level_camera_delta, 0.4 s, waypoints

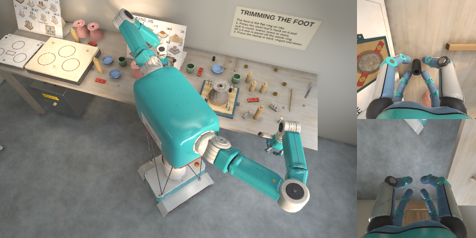R 466 1067 470, 0 100 0, 88 0 48, 27, tips 0 -20 123, 21 0 123, 0 20 123, -20 0 123. L -112 1229 1162, -1 100 0, 46 1 -89, 35, tips 0 24 123, 24 0 123, 0 -24 123, -24 0 123. Base. Camera 1256, 0 86 52, 100 0 0

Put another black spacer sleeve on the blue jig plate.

R500500499501500500501t500500500i499500500m500500500r500500500 L500500500500500500491t500492500i491500500m500508500r508500500 B499500499
